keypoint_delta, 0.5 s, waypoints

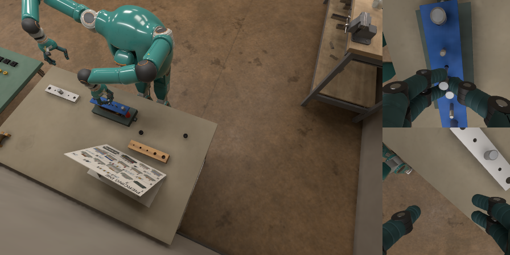R -822 915 860, -1 100 0, -91 -1 -41, 63, tips 0 -41 145, 12 39 146, -12 39 147. L -502 966 597, 2 100 6, -53 6 -84, 1, tips 0 10 145, 12 -7 146, -12 -7 146. Base. Camera 1983, -2 92 40, 100 2 0

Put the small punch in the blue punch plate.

R499500500505500501496500497t500500500i500501500m500501500 L500512500502500504498500496t500493497i500505498m500505497 B500500500
